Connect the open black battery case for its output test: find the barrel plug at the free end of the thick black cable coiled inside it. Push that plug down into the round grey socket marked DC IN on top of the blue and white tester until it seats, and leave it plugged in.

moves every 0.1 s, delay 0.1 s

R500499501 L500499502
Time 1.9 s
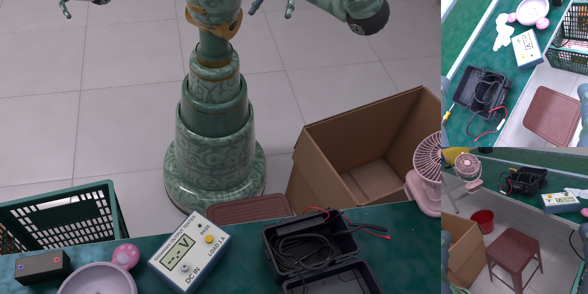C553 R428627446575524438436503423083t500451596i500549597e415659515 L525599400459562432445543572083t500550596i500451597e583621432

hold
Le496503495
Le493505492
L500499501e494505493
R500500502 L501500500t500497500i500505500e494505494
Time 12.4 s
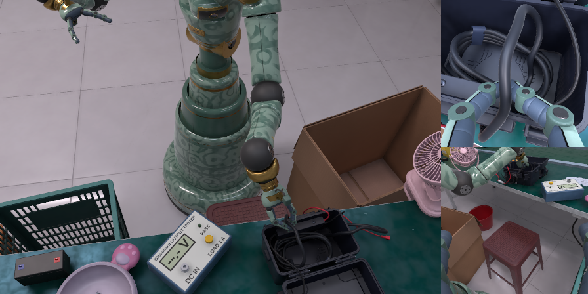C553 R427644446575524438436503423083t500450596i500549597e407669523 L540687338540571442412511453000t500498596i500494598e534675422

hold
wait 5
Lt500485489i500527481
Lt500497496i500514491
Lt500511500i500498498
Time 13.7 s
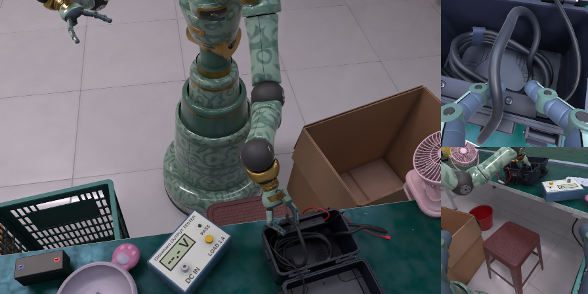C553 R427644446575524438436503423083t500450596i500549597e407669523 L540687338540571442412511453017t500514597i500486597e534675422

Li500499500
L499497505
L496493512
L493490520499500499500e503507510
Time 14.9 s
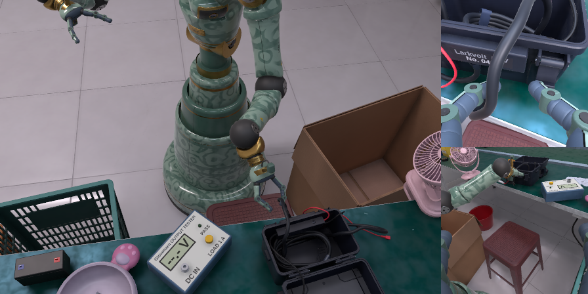C553 R427644446575524438436503423083t500450596i500549597e407669523 L535693355540545420410500456018t500515597i500486597e540688447

L499516507487502498500e503505518
L500513506489502498500e501504514
L500509505492501499500e495504511
L500506503495501500500e493503507
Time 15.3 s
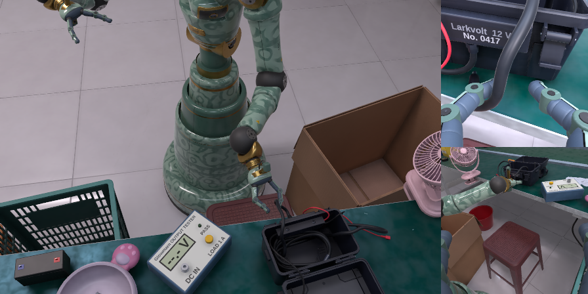C553 R427644446575524438436503423083t500450596i500549597e407669523 L535698357538530413409495459018t500515597i500486597e540690454

hold
L501500501
Li500499500
hold
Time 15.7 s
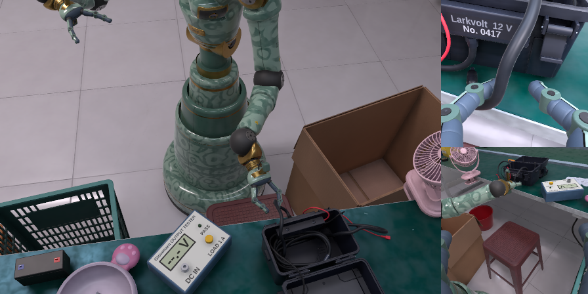C553 R427644446575524438436503423083t500450596i500549597e407669523 L535699357537529412409494460018t500515597i500486597e539691455

hold
L497496501t500494500i500505500
L493492502501500500500
L492489501503499500500t500494500
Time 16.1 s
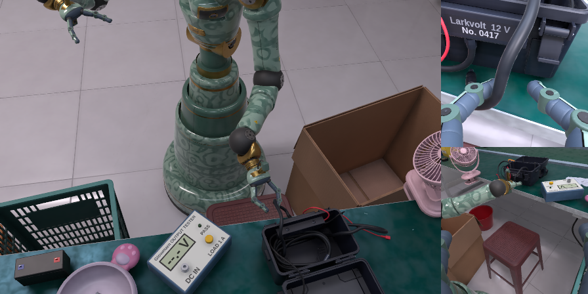C553 R427644446575524438436503423083t500450596i500549597e407669523 L533698357537529412409495459012t500511597i500488597e538691454

L494487500505499500500t500494500i500506500
L498484499507499501500t500494500i500506500
L501482498510498502500t500494500i500506500
L502481498511498502500t500494499i500507499
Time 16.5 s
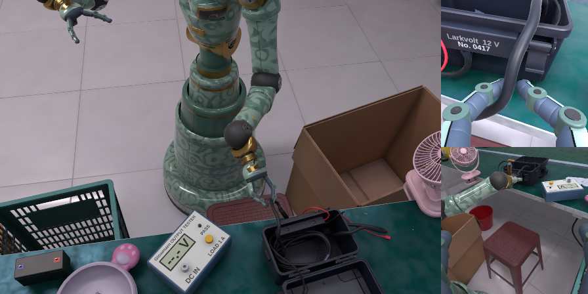C553 R427644446575524438436503423083t500450596i500549597e407669523 L532690357539541418410499457000t500504597i500494598e537690450

L501481498512498502500t500494499i500507499
L502481497512498502500i500507499e497492477
L503481496512498502500i500508499
L504484493512498501500t500493497i500511495
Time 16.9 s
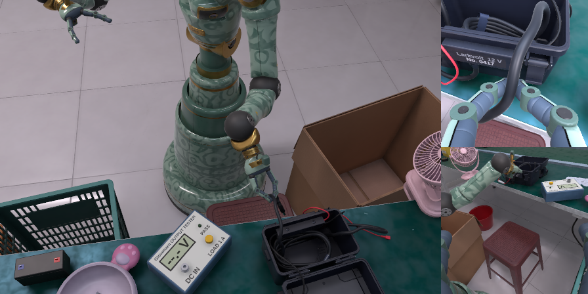C553 R427644446575524438436503423083t500450596i500549597e407669523 L532684355540555426411504455000t500503598i500494599e535687441

L506488490512498501500t500485492i500522487
L507491488511498502500t500479486i500530477
L508493487511498502500t500479485i500530476
L508498485508498501500
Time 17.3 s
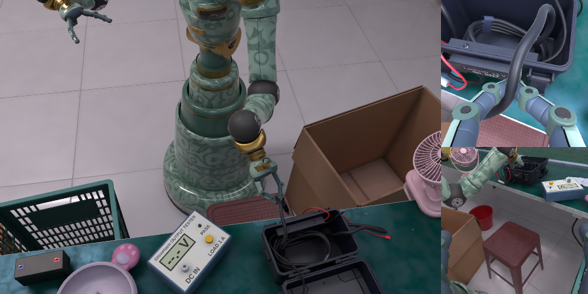C553 R427644446575524438436503423083t500450596i500549597e407669523 L535680349541569440412511453000t500501597i500496598e533681430

L508504482505499501500t500480486i500530477
L508509481
L507511482501500500500
L506510484
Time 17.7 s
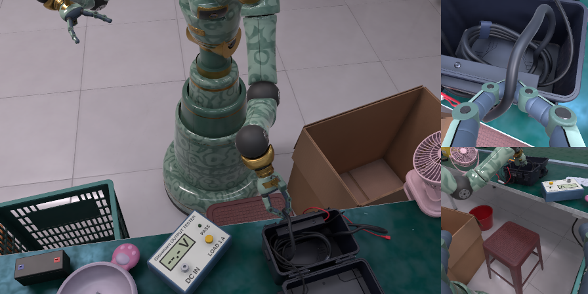C553 R427644446575524438436503423083t500450596i500549597e407669523 L538684342541571443413512453000t500501597i500496598e532677424

L505508488
L503504494
L501501498
hold
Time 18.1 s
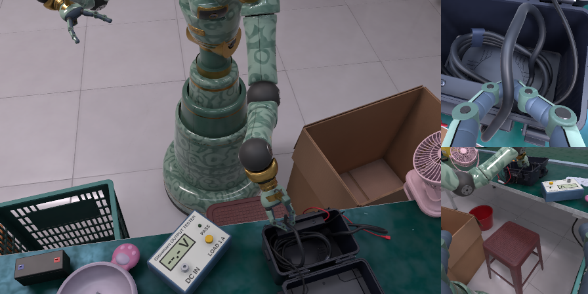C553 R427644446575524438436503423083t500450596i500549597e407669523 L539686338541571443413512453000t500500596i500496598e532675422

hold
L501500501t500481487i500530477
L501501501t500490493i500521486
L500502501t500508499i500500496
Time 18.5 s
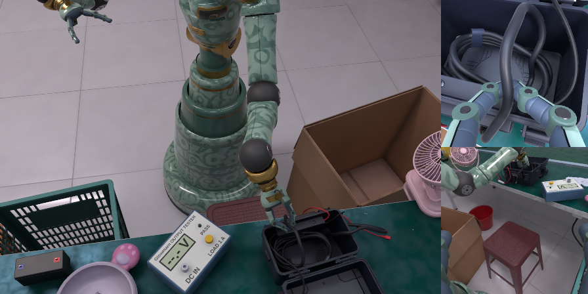C553 R427644446575524438436503423083t500450596i500549597e407669523 L539687338541571443413512453000t500501596i500496598e532675422

Lt500521500i500484498
Lt500522500i500481499
L501500501t500515501i500483501
Lt500506500
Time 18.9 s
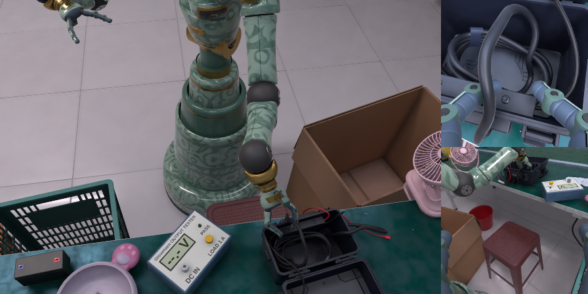C553 R427644446575524438436503423083t500450596i500549597e407669523 L539687338541571443413512453030t500521596i500481596e532676422

Li500497500
L500499501
hold
hold
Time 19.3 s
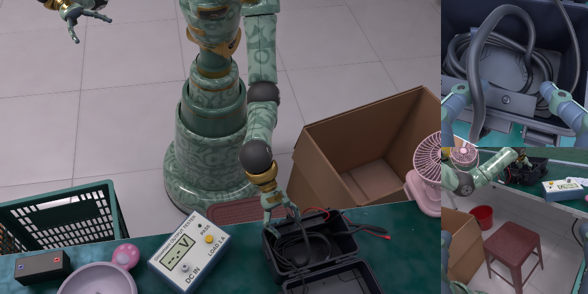C553 R427644446575524438436503423083t500450596i500549597e407669523 L539687338541571443413512453034t500523596i500478597e532676422

L500500501
L500502500
L500503500
L500502500
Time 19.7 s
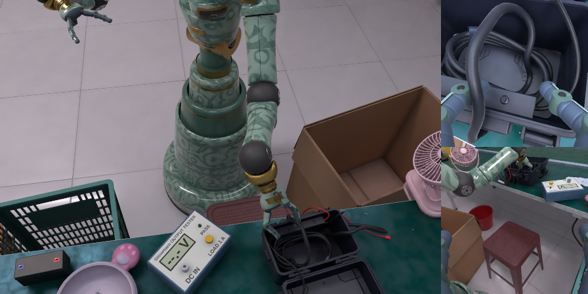C553 R427644446575524438436503423083t500450596i500549597e407669523 L539689338541571443413512453034t500523596i500477597e532676422

L501501501
L503500502
L505499503
L506499503
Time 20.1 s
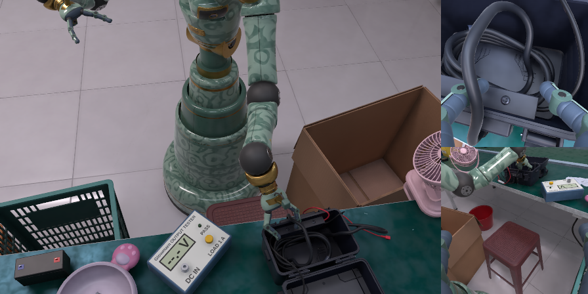C553 R427644446575524438436503423083t500450596i500549597e407669523 L540689338541571443413512453034t500523596i500478596e532676423

L506499503
L505498503
hold
hold
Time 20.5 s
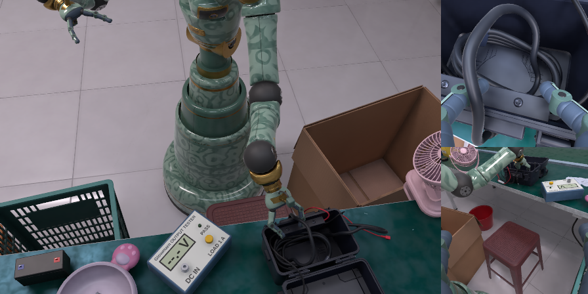C553 R427644446575524438436503423083t500450596i500549597e407669523 L542689339541571443413512453034t500523596i500478596e533676424

L501499501
hold
Lt500499500i500501500
L498499501t500494499i500508499
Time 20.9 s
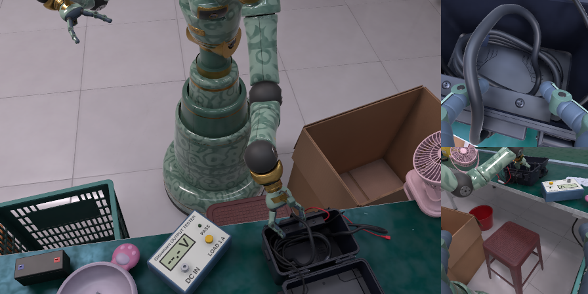C553 R427644446575524438436503423083t500450596i500549597e407669523 L542689339541571443413512453034t500523596i500478596e533676424

L495499500t500497500i500503500
L492498499t500492499i500511498
L491498498t500501501i500499501
L492499498
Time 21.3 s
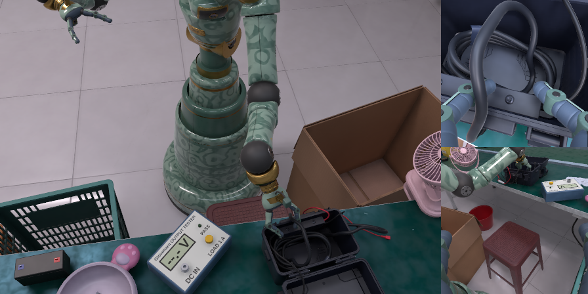C553 R427644446575524438436503423083t500450596i500549597e407669523 L539688338541571443413512453021t500516596i500485596e531676423

L494500498t500503500
L497500498t500501500i500498500
L500501498
L501501499
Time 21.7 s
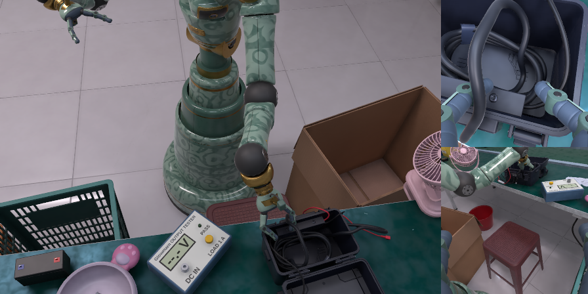C553 R427644446575524438436503423083t500450596i500549597e407669523 L537689337541571443413512453028t500519596i500480597e530675422

L502501499
L503500500i500501500
L504500501e505499499
L506500502
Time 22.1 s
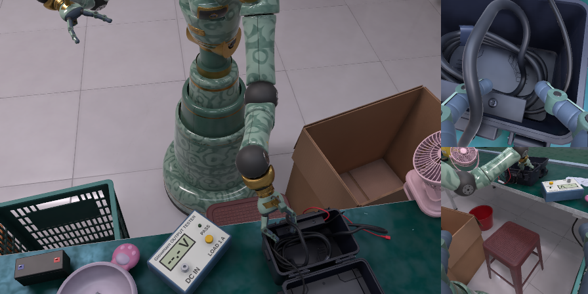C553 R427644446575524438436503423083t500450596i500549597e407669523 L538689336541571442413512453028t500519597i500480597e531675421

L508499503
L508499504
L508499504
hold
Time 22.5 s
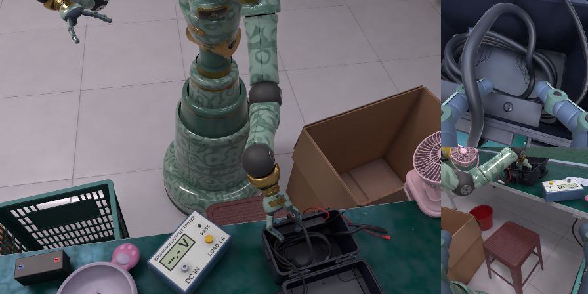C553 R427644446575524438436503423083t500450596i500549597e407669523 L542690338541571443413512453027t500519597i500481597e534676423

L502499501
hold
hold
hold
